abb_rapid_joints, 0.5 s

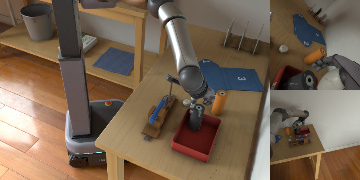R joints 99 46 -58 50 -89 86 55, 367 -591 111, 0 0 -100, 86 51 0, 61, tips 13 2 105, 21 76 106, 6 76 106, -9 34 51. Torso joints 805. Base. Camera 37 -1233 773, 12 74 -66, 99 -13 3
MoveAbsJ [99.1,45.6,-58.1,49.6,-89.3,85.9,54.9], vmax, fine, tool0;
g_MoveTo 61.5;
Set_thumb [13.2,1.9,104.7];
Set_index [20.7,75.7,105.5];
Set_middle [5.7,76.2,105.7];
Set_ring [-8.5,34.5,50.8];
Set_torso [805.3];
Set_base [0.0,0.0,0.0];

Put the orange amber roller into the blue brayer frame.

MoveAbsJ [102.0,34.5,-58.7,52.7,-87.8,82.1,62.9], vmax, fine, tool0;
g_MoveTo 66.6;
Set_thumb [12.2,-0.1,104.7];
Set_index [19.8,78.3,105.3];
Set_middle [5.6,79.0,105.5];
Set_ring [-8.5,33.8,55.3];
